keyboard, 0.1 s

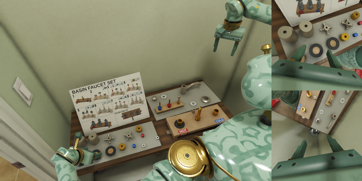R 386 468 710, 1 100 1, -80 0 60, 70. L -295 767 368, 19 84 50, 93 0 -36, 70. Base. Camera 1675, -7 70 71, 99 10 0

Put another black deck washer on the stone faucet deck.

L> d1 f1
